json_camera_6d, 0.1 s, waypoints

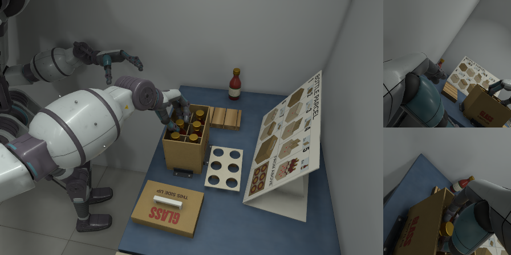R -42 -17 885, 35 70 62, 37 -71 59, 29, tips 21 32 153, 30 84 155, 5 79 154. L -291 -233 1119, 48 79 -39, -87 48 -9, 119, tips 21 13 152, 30 -130 154, 6 -130 154. Camera 776, -3 -70 -72
{"right": {"position": [-0.042, -0.017, 0.885], "rotation": [-0.858, -0.021, 0.513, 0.372, -0.713, 0.594], "gripper": 0.029, "thumb": [0.021, 0.032, 0.153], "index": [0.030, 0.084, 0.155], "middle": [0.005, 0.079, 0.154]}, "left": {"position": [-0.291, -0.233, 1.119], "rotation": [-0.113, -0.386, -0.916, -0.873, 0.479, -0.094], "gripper": 0.119, "thumb": [0.021, 0.013, 0.152], "index": [0.030, -0.130, 0.154], "middle": [0.006, -0.130, 0.154]}}

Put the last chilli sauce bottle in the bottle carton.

{"right": {"position": [-0.044, -0.033, 0.869], "rotation": [-0.858, -0.021, 0.513, 0.372, -0.713, 0.594], "gripper": 0.030, "thumb": [0.021, 0.032, 0.153], "index": [0.030, 0.084, 0.155], "middle": [0.006, 0.082, 0.155]}, "left": {"position": [-0.291, -0.233, 1.119], "rotation": [-0.113, -0.386, -0.915, -0.872, 0.480, -0.094], "gripper": 0.119, "thumb": [0.021, 0.013, 0.152], "index": [0.030, -0.130, 0.154], "middle": [0.006, -0.130, 0.154]}}
